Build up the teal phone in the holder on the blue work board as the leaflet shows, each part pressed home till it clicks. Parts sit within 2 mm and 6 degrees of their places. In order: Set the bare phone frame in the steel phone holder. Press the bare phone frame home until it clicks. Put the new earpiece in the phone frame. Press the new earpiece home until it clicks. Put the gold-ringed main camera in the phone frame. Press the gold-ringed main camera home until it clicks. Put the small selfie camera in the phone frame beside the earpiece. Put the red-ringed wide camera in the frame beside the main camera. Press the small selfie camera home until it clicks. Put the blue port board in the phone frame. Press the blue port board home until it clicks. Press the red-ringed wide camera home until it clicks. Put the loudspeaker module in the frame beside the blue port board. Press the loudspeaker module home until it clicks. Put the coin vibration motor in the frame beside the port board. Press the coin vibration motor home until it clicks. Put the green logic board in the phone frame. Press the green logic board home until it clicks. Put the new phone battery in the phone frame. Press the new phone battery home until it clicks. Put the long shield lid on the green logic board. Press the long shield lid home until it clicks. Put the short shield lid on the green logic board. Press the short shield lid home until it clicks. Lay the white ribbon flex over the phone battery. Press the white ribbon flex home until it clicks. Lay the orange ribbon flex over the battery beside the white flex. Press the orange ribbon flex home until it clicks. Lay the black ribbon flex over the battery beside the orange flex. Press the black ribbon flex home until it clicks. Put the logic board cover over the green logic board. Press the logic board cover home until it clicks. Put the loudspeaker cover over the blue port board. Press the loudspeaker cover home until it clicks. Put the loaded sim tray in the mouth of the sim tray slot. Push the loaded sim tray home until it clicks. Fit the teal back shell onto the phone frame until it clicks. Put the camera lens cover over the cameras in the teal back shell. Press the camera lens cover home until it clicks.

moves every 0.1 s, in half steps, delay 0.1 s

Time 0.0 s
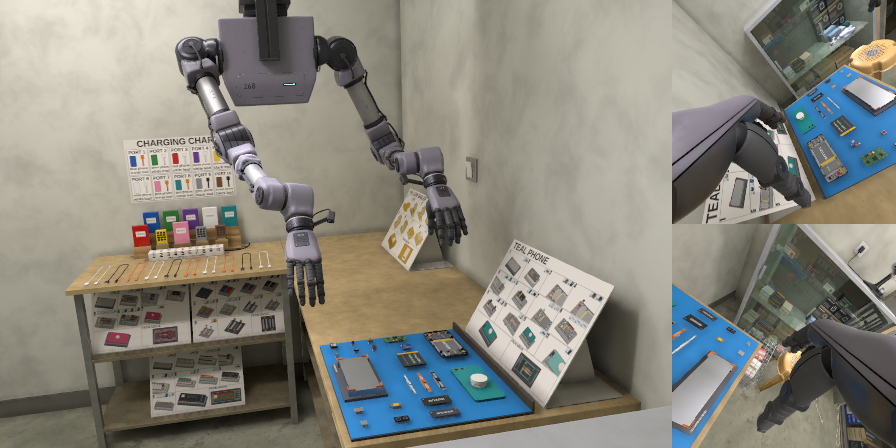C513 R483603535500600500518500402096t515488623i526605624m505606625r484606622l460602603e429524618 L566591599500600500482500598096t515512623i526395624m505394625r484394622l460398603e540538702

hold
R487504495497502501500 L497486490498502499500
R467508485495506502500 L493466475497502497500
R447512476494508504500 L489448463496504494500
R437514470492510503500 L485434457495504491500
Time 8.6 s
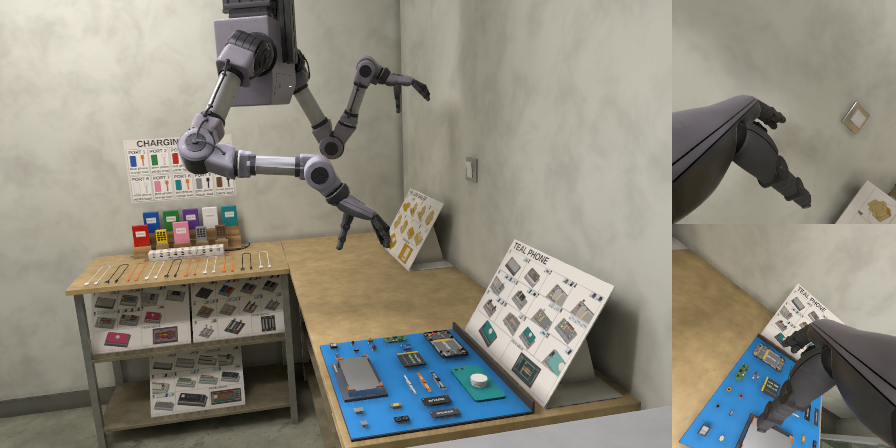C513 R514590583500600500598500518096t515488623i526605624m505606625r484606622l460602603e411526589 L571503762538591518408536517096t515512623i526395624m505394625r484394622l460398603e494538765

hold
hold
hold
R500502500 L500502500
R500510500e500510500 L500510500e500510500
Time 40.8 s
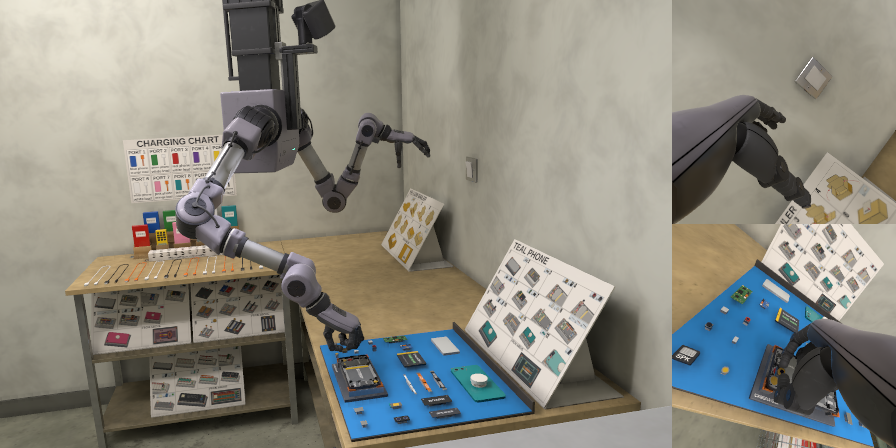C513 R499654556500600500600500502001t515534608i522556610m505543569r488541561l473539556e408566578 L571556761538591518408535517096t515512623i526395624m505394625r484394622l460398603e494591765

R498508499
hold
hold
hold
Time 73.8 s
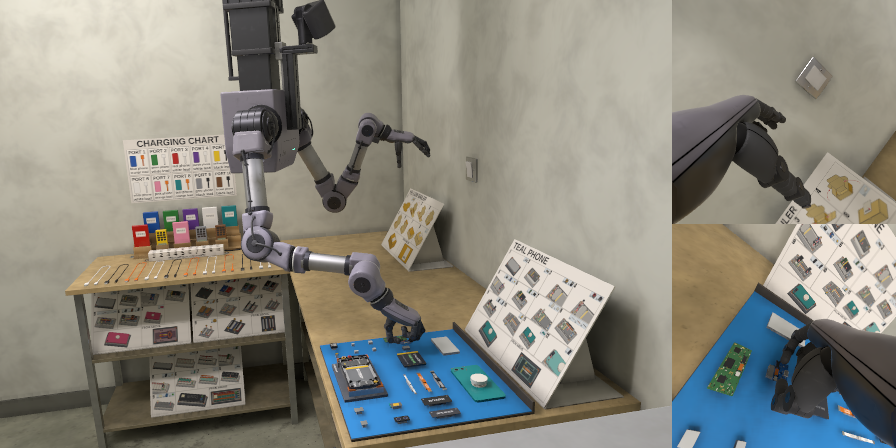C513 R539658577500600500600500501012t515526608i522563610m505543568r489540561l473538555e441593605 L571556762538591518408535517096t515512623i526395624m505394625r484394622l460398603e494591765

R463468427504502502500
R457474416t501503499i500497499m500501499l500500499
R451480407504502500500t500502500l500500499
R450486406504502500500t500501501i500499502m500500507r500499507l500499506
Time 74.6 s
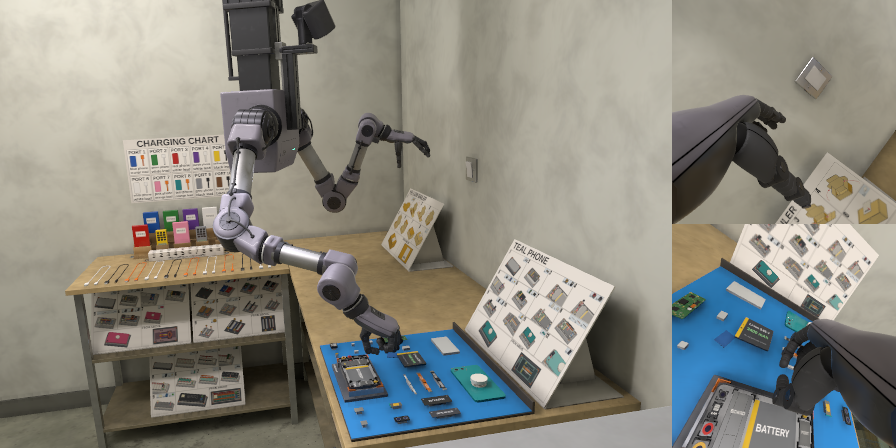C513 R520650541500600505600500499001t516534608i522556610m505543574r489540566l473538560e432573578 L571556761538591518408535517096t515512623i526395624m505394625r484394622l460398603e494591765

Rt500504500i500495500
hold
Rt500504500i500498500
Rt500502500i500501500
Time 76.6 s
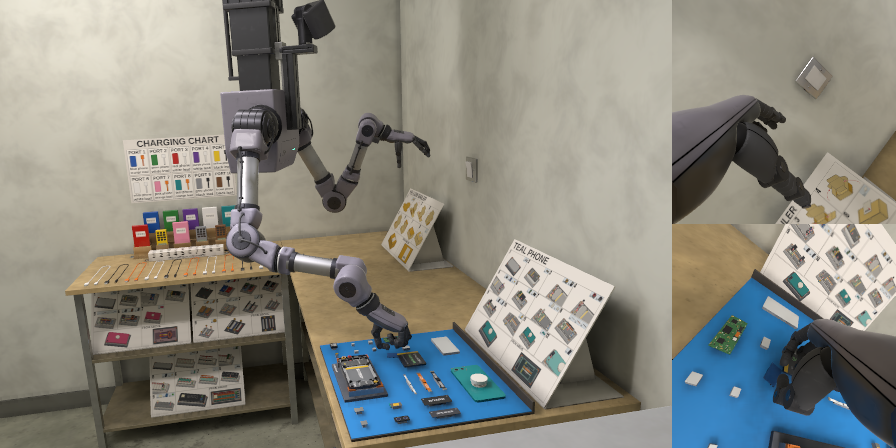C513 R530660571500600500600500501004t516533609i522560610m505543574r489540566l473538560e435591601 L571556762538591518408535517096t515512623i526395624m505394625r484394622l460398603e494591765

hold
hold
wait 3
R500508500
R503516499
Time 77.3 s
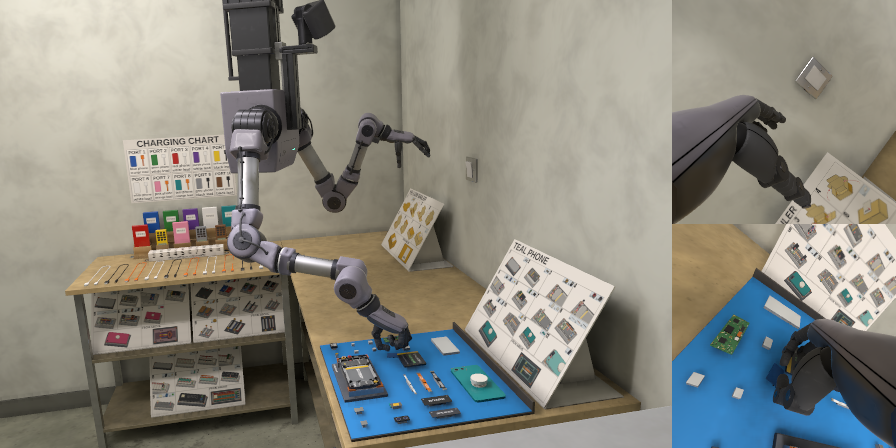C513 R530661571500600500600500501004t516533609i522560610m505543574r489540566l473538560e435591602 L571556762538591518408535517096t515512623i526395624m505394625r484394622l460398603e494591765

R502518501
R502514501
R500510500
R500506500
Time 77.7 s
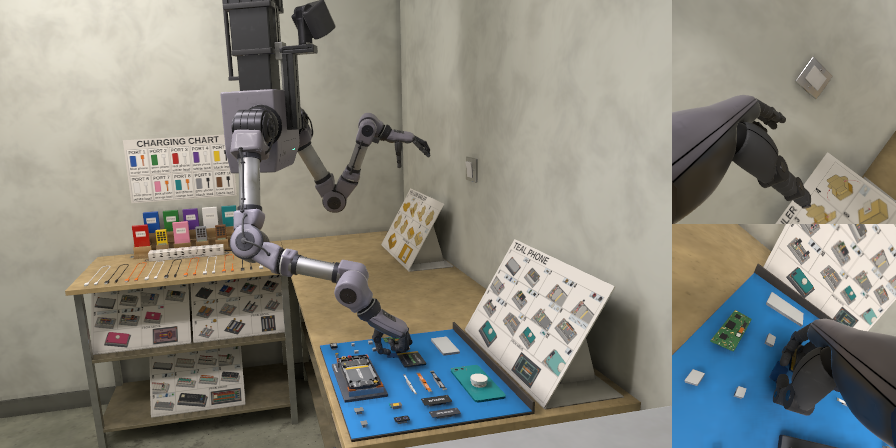C513 R531664571500600500600500501004t516533609i522560610m505543574r489540566l473538560e437592603 L571556762538591518408535517096t515512623i526395624m505394625r484394622l460398603e494591765

R498504506
R495504513
R493504517
R493504517t500500499
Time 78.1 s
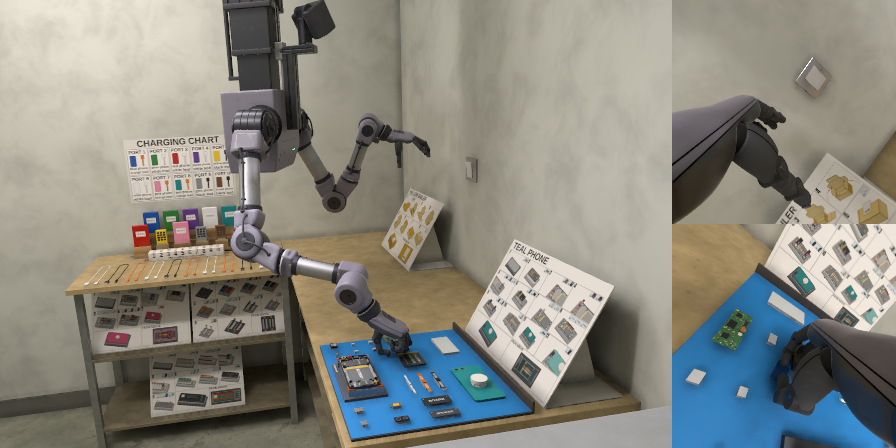C513 R531664572500600500600500501003t516533609i522560610m505543574r489540566l473538560e436592604 L571556761538591518408535517096t515512623i526395624m505394625r484394622l460398603e494591765

R494504510
R496502505502500501500
R497498501t500500501
R498492499t499497501i500502500
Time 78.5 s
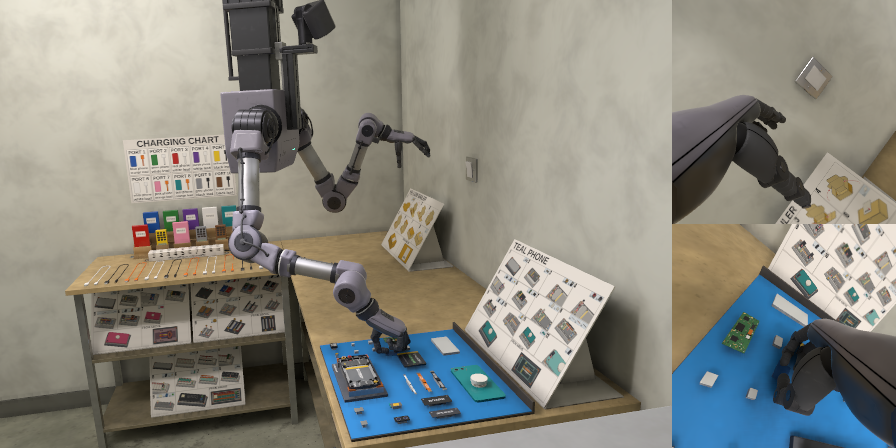C513 R530665574500600500600500501003t516534607i522560610m505543574r489540566l473538560e435592604 L571556762538591518408535517096t515512623i526395624m505394625r484394622l460398603e494591765

R500484500500506500500t500494501i501505500
R501480498500512500500t500491500i501508500
R498484499500518500500t500491501i501509500
R499488497500522500500t500494500
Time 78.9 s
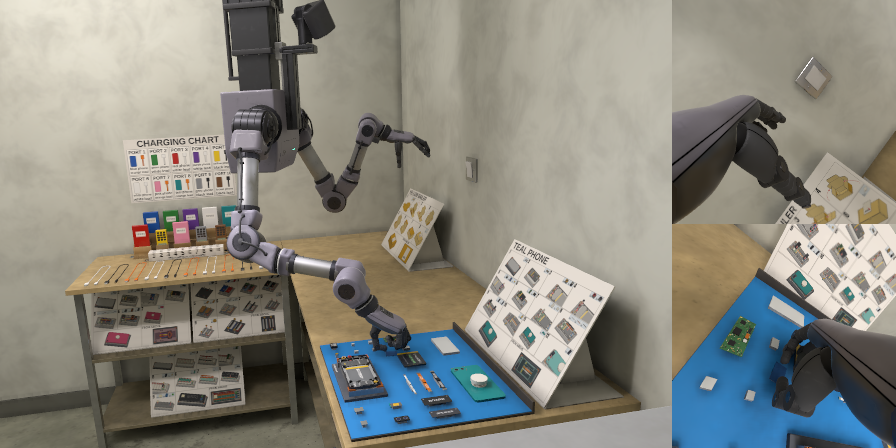C513 R530661574500600500600500495014t515526608i523566610m505543574r489540566l473538560e433592605 L571556762538591518408535517096t515512623i526395624m505394625r484394622l460398603e494591765

R499492497500526500500
R499494497498524499500
R498498499498518499500
R500500500500510500500
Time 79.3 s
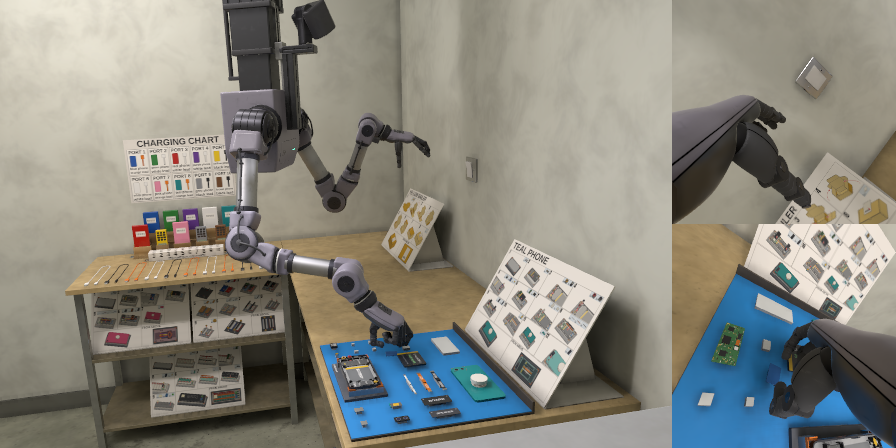C513 R529660573500600500598500478020t515522608i523571610m505543574r489540566l473538560e432594608 L571556762538591518408535517096t515512623i526395624m505394625r484394622l460398603e494591765

hold
R501500498
hold
hold
hold
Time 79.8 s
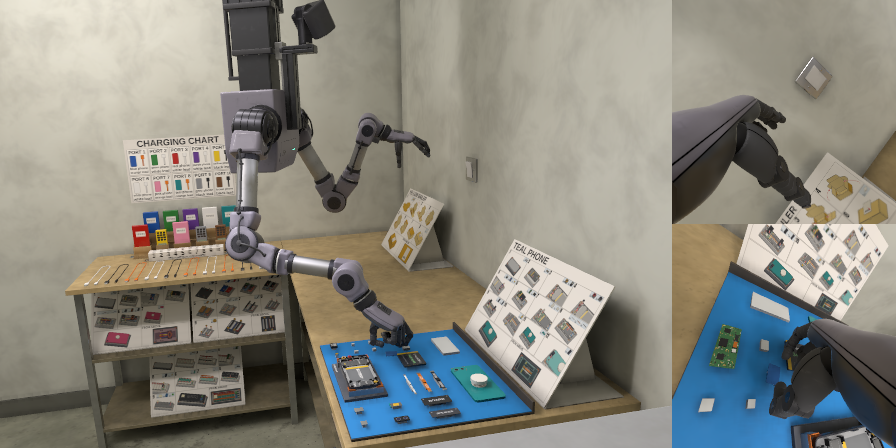C513 R529660573500600500597500475020t515522608i523571610m505543574r489540566l473538560e432594608 L571556762538591518408535517096t515512623i526395624m505394625r484394622l460398603e494591765

R501510503500494500500
R505520504500488500500
R505524504500490500500
R503520503500494500500
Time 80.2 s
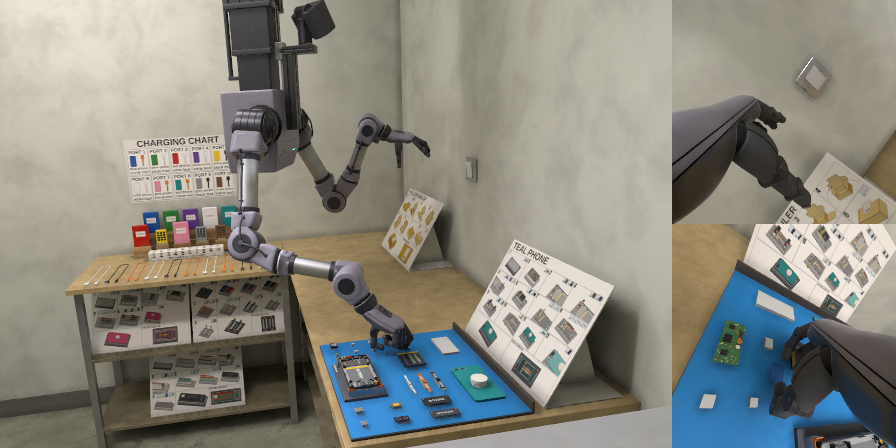C513 R530663574500600500598500481020t515522608i523571610m505543574r489540566l473538560e434594608 L571556762538591518408535517096t515512623i526395624m505394625r484394622l460398603e494591765

R499514502
R499508502
R500504500
hold
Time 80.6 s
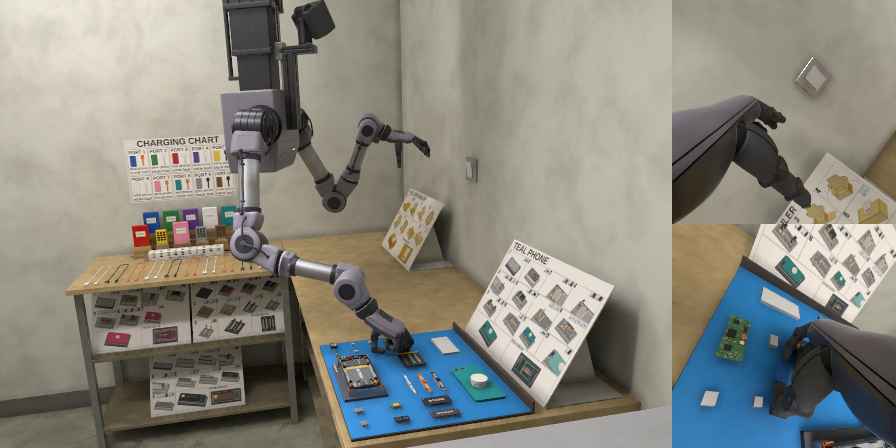C513 R530665574500600500598500482020t515522608i523571610m505543574r489540566l473538560e435594609 L571556762538591518408535517096t515512623i526395624m505394625r484394622l460398603e494591765

hold
Rt500502500i500498500
Rt500505500i499495500
hold
Ri499495500
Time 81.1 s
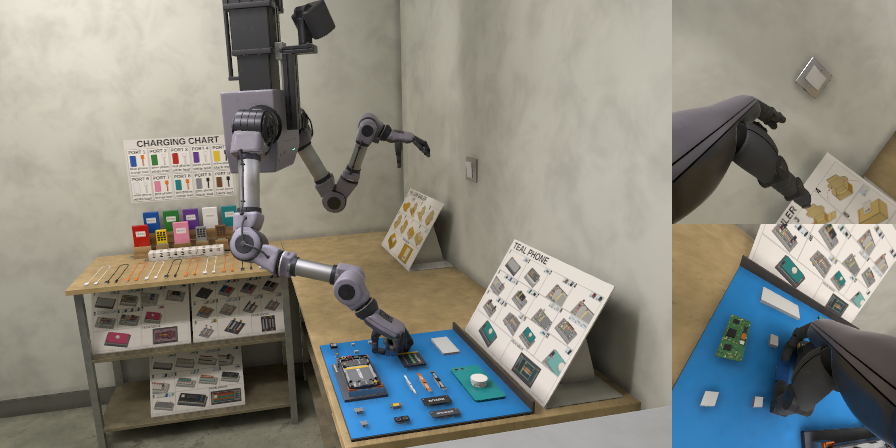C513 R530665574500600500598500482014t515526608i523567610m505543574r489540566l473538560e435594609 L571556762538591518408535517096t515512623i526395624m505394625r484394622l460398603e494591765

Ri499495500
Rt500498499i500499499
Rt501501498i500497498m500500497r500500498l500500498
Ri500498499r500500497
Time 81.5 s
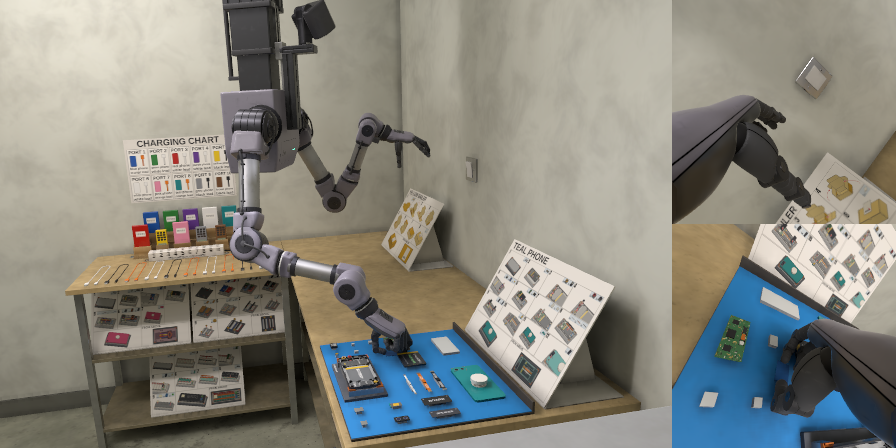C513 R530665574500600500598500482014t515525608i522564609m505543574r489540566l473538559e435594609 L571556762538591518408535517096t515512623i526395624m505394625r484394622l460398603e494591765

Rt501503499i500497499m500500497r500500497l500500497
Rt500503500i500496499m500500497r500500497
Rm500500497r500500497l500500498
R500498500m500500497r500500497l500500498
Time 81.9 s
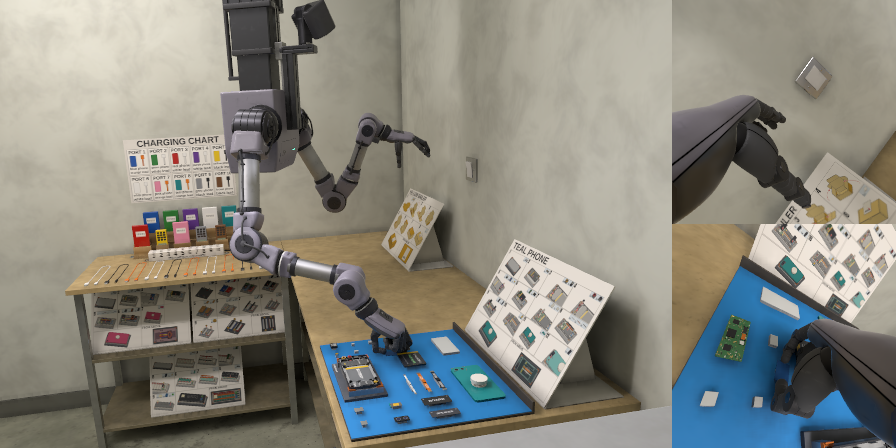C513 R530665574500600500598500482013t515526608i522564609m505543569r489540561l473538556e435594609 L571556762538591518408535517096t515512623i526395624m505394625r484394622l460398603e494591765

R500496500m500500497l500500498
R500494500t501504499i500496499r500501498l500501498
R500492500
R500490500m500501499r500501499l500501499
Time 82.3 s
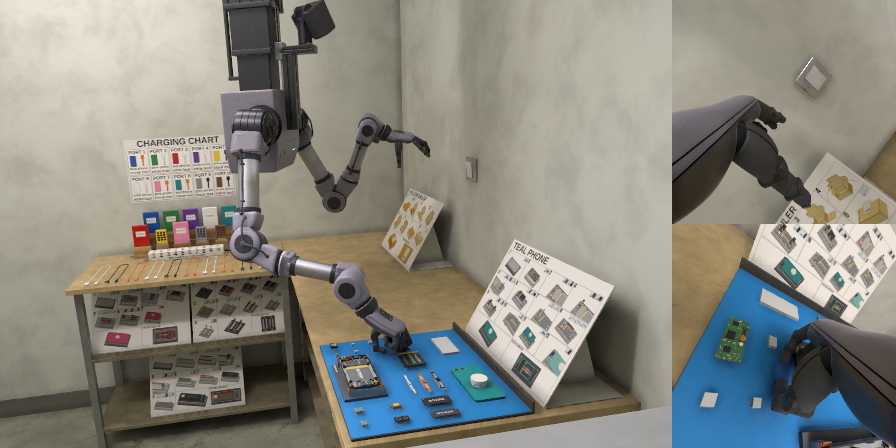C513 R530664574500600500598500482012t515526609i522563609m505543566r488541559l473539554e434594608 L571556762538591518408535517096t515512623i526395624m505394625r484394622l460398603e494591765

R500488500
R500486500
R500486500
R506486496500496500500
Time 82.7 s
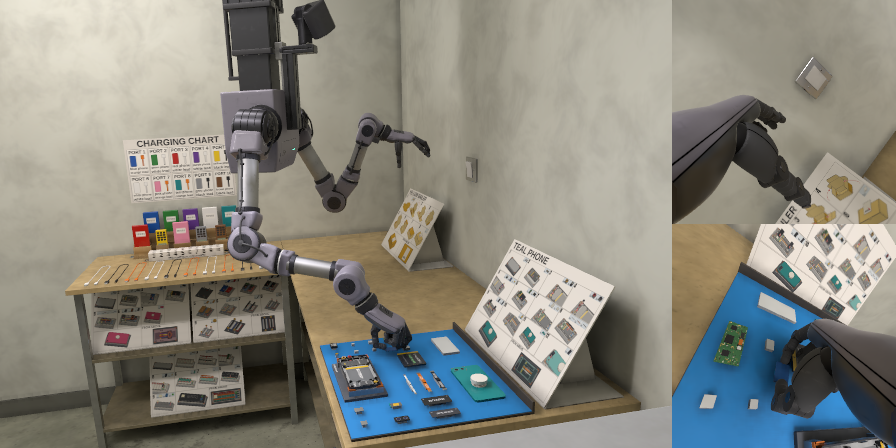C513 R530661574500600500598500482013t515526609i522563610m505544566r488541558l473539553e433594608 L571556762538591518408535517096t515512623i526395624m505394625r484394622l460398603e494591765

R514486493500490500500
R527488487500480500500
R535492484500474500500
R537496483500470500500
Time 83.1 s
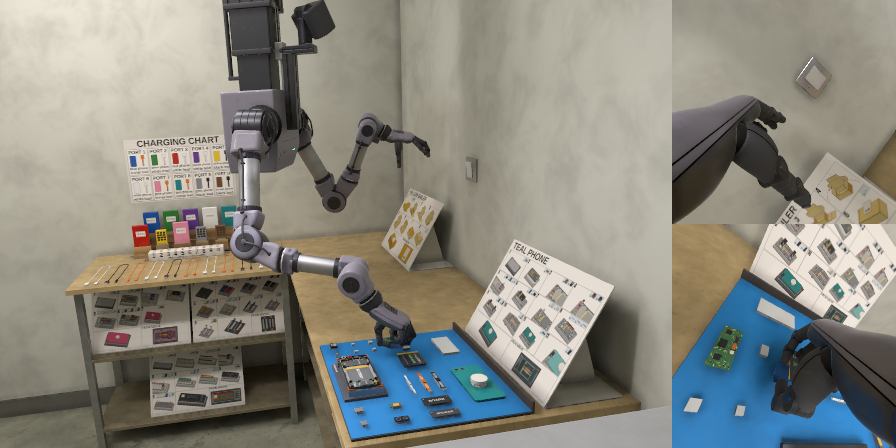C513 R535659572500600500600500494013t515526609i522563610m505544566r488541558l473539553e439592604 L571556762538591518408535517096t515512623i526395624m505394625r484394622l460398603e494591765

R533500483500472500500
R524502488500480500500
R514504493500490500500
R506506496
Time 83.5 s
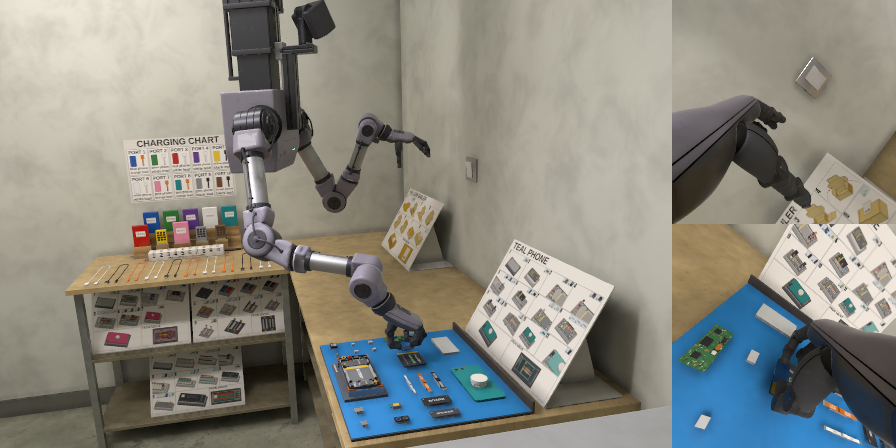C513 R540659569500600500600500510013t515526609i522563610m505544566r488541558l473539553e447590601 L571556762538591518408535517096t515512623i526395624m505394625r484394622l460398603e494591765

hold
hold
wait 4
R502506501
R502510501500502500500
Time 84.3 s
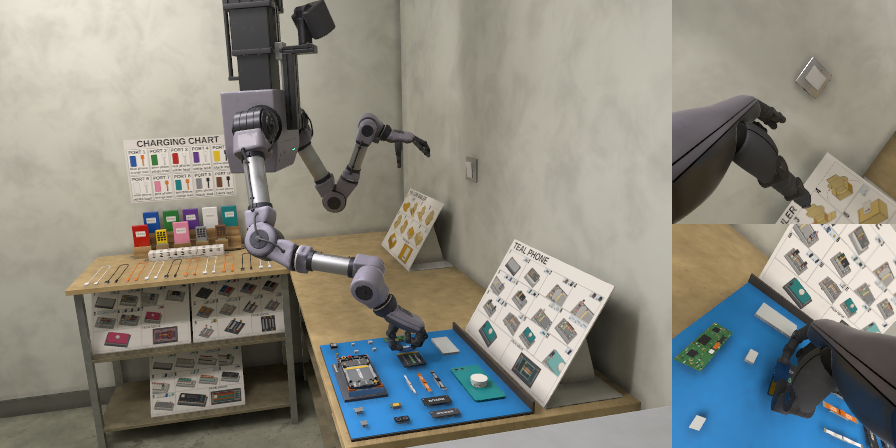C513 R540660569500600500600500510013t515526609i522563610m505544566r488541558l473539553e448590601 L571556762538591518408535517096t515512623i526395624m505394625r484394622l460398603e494591765

R502510501
R500508500500502500500
R500506500
hold
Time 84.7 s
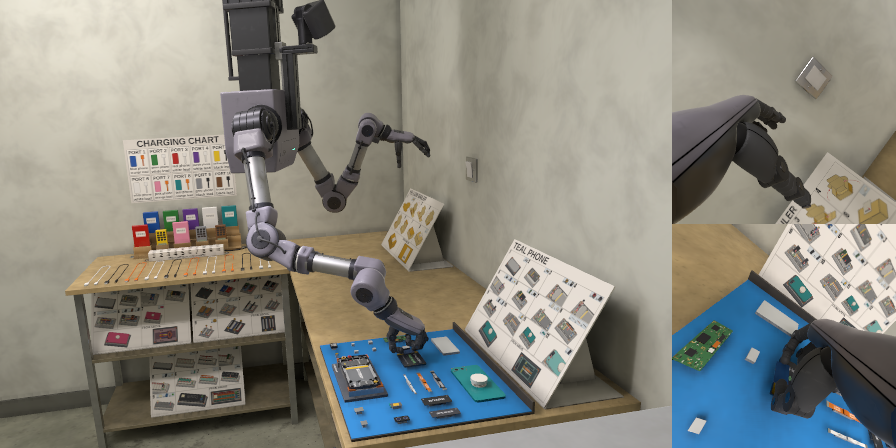C513 R541662569500600500600500508013t515526609i522563610m505544566r488541558l473539553e448591602 L571556762538591518408535517096t515512623i526395624m505394625r484394622l460398603e494591765

R500502500
Rt501503499i500497499
Rt500501500i500499500
Rt500499500i500501500
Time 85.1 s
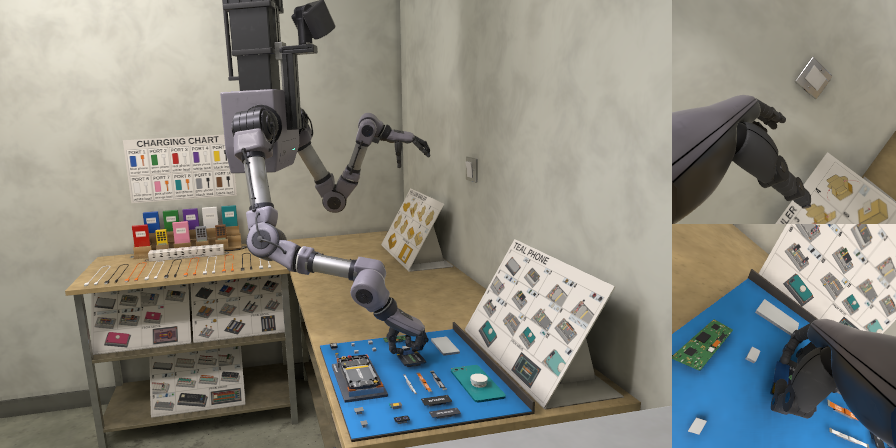C513 R541662569500600500600500508013t515526609i522563610m505544566r488541558l473539553e449591602 L571556762538591518408535517096t515512623i526395624m505394625r484394622l460398603e494591765

hold
Rt500498500i500502500
Ri500502500
R500500500t500496500i500504500
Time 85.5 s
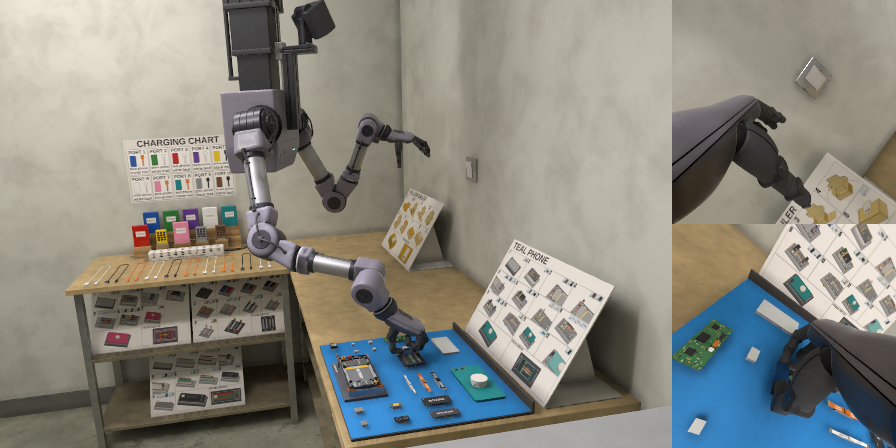C513 R541662569500600500600500508015t515524609i522564610m505544566r488541558l473539553e449591602 L571556762538591518408535517096t515512623i526395624m505394625r484394622l460398603e494591765

Ri501506500m500499504r500499504l500499503
Rt500499500m500500506r500499505l500499504
Rm500500506r500499505l500499505
Rm500500504r500500504
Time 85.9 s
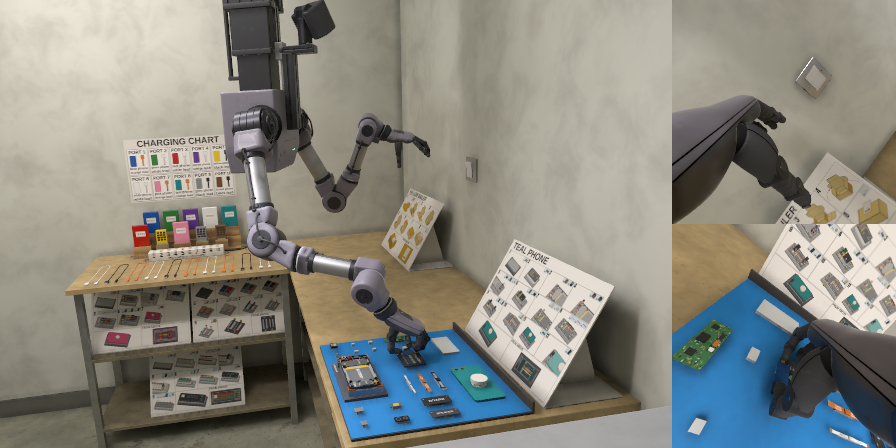C513 R541662569500600500600500508021t515522609i523570610m505544570r489540562l473538556e449591602 L571556762538591518408535517096t515512623i526395624m505394625r484394622l460398603e494591765

R500494500m500500503l500500502
R500490500
R500486500m500500501
R500486500
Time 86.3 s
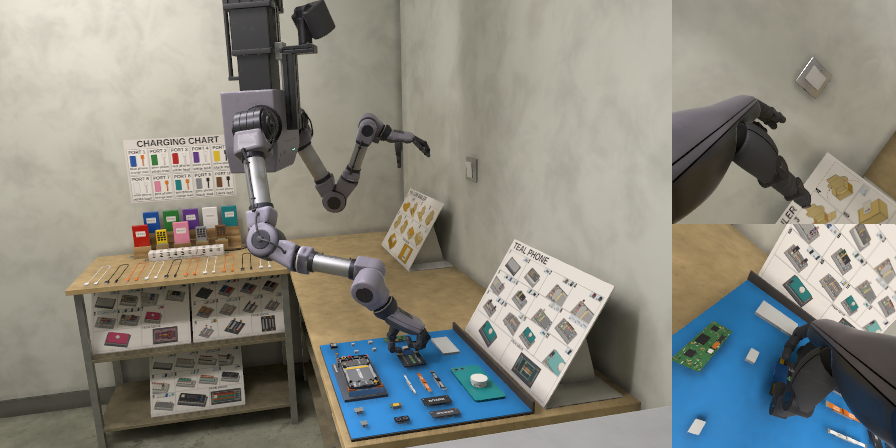C513 R541661569500600500600500508020t515522609i523571610m505544574r489541566l473538559e448591601 L571556762538591518408535517096t515512623i526395624m505394625r484394622l460398603e494591765

hold
hold
hold
hold
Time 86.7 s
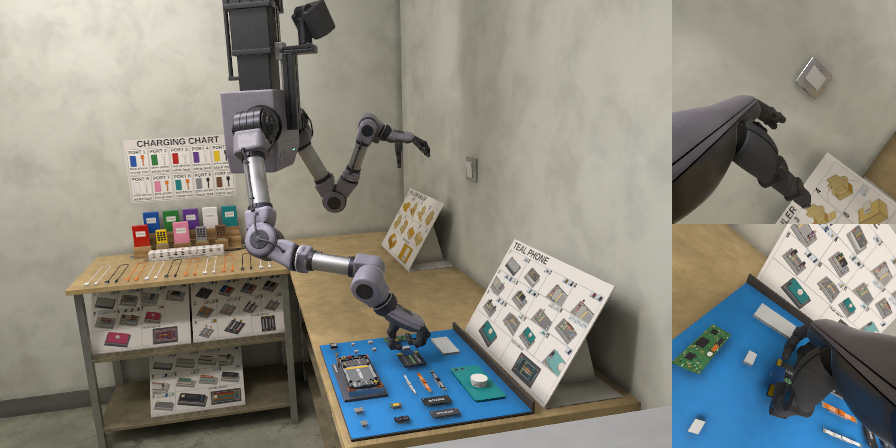C513 R541659569500600500600500508020t515522609i523571610m505544574r489541566l473538559e447590601 L571556762538591518408535517096t515512623i526395624m505394625r484394622l460398603e494591765

hold
R496498505500504500500t500503500i500496500
R494498510501508498500t500507500i499493500
R492502514t500510500i499490500
R494504515500502500500t500509500i499490500
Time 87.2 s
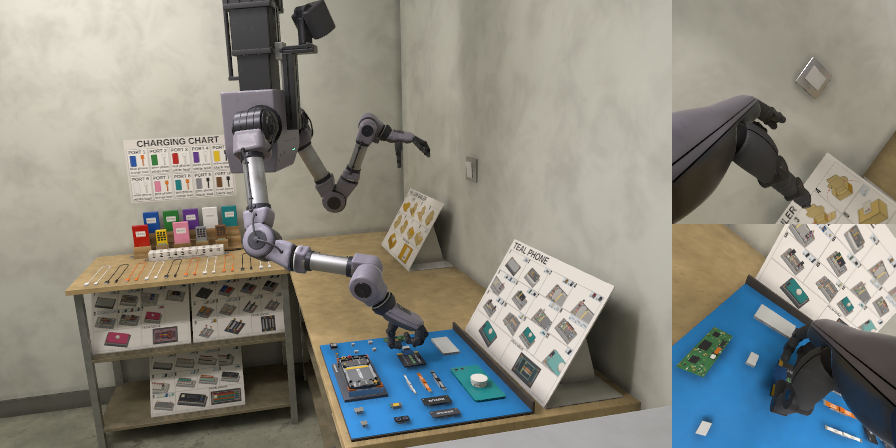C513 R540659571501600500600499505011t515528609i522564610m505544574r489541566l473538559e445591602 L571556762538591518408535517096t515512623i526395624m505394625r484394622l460398603e494591765

R497506514i499495500
R497508512t500504500i500496500
R497512507t500495499i500497499
R499516502t500498498i499495498m500500497r500500497l500500498
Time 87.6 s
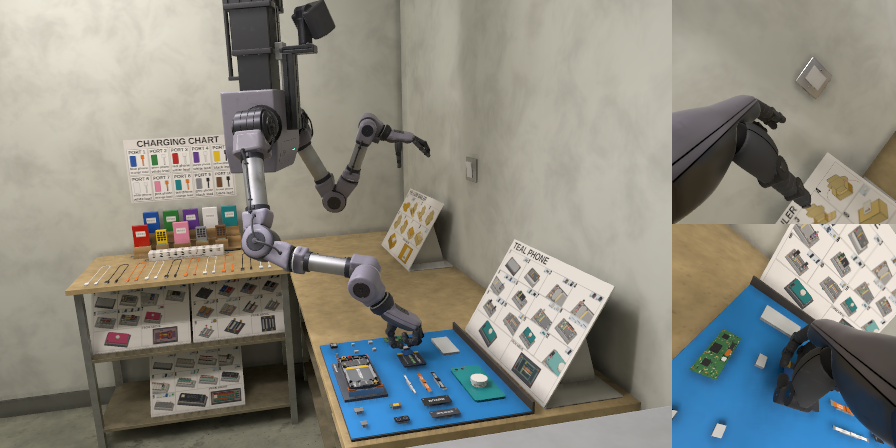C513 R539661573500600500600500505002t515534609i522557610m505544574r489541566l473538559e444592604 L571556762538591518408535517096t515512623i526395624m505394625r484394622l460398603e494591765

R502516501t500500499i500499500m500499500r500500501l500500501
R502516501t500504501i500501501m500500501l500500501
R500512500t500501500i500501500r500500502
R498510499t501503499i500498498m500500498r500500498l500500498
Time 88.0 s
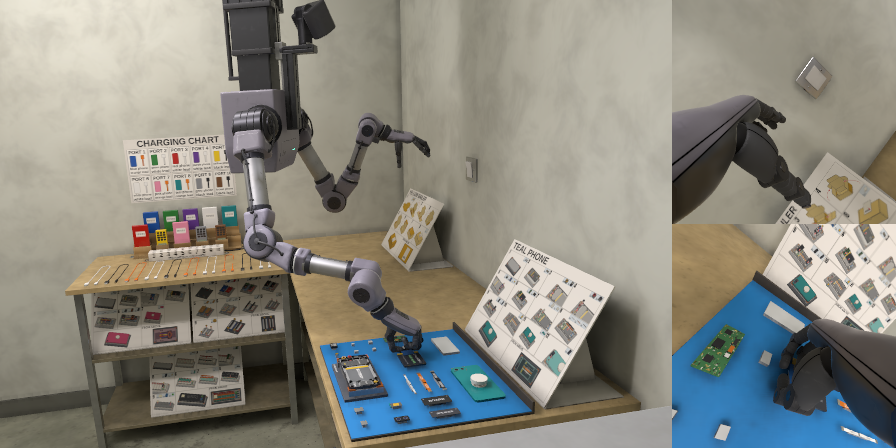C513 R539664573500600500600500505001t515534608i522556609m505543574r489540566l473538560e446593605 L571556762538591518408535517096t515512623i526395624m505394625r484394622l460398603e494591765

R501506498t500502500i500501500m500500501r500499500l500499500
Rm500500501
R502500496m500500501r500500501l500500501
R500500494
